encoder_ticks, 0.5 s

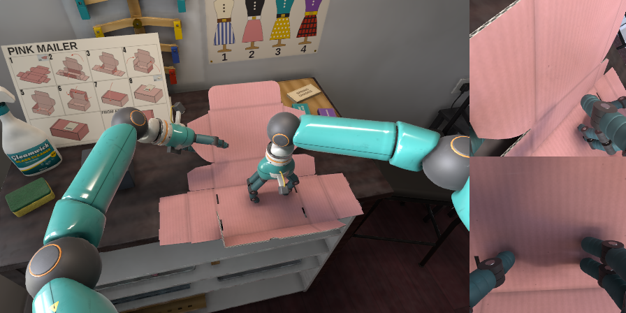R joints 101 31 -84 70 97 -81 -29, 541 -24 19, 0 1 -100, 4 100 1, 65, tips 0 -41 145, 12 41 147, -12 40 147. L joints 84 46 -57 53 122 -64 72, 667 112 103, 20 -74 -64, -58 -61 53, 65, tips 0 42 146, 12 -40 146, -12 -40 147. Torso joints 469. Base. Camera 139 172 662, 64 -15 -75, -21 -98 1
3202,2404,1092,2845,3149,1131,1722,65,0,-41,145,12,41,147,-12,40,147,3004,2575,1400,2648,3431,1315,2865,65,0,42,146,12,-40,146,-12,-40,147,469,0,0,2048

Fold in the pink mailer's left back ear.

3200,2396,1084,2838,3145,1128,1722,67,0,-42,146,12,42,148,-12,42,148,2961,2626,1446,2760,3419,1288,2669,65,0,42,146,12,-40,146,-12,-41,147,468,0,0,2048
